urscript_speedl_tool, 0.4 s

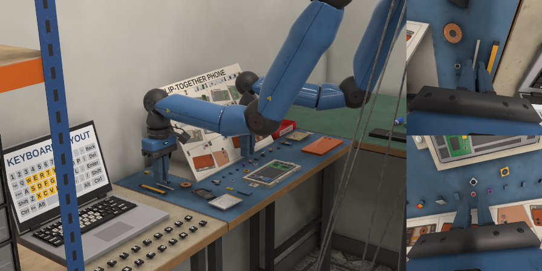R 121 668 1735, 0 100 0, -63 0 -78, 17. L -141 669 1559, 0 100 0, -66 0 -75, 12. Base. Camera 706, -1 33 94, 100 3 0

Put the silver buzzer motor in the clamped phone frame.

speedl(in_tool([-0.001, 0.002, 0.011, 0.00, 0.00, 0.00]), a=5) # right
rq_move(208) # right
speedl(in_tool([0.000, 0.000, 0.000, 0.00, 0.00, 0.00]), a=5) # left
rq_move(223) # left
set_base([0.000, 0.000, 0.000])
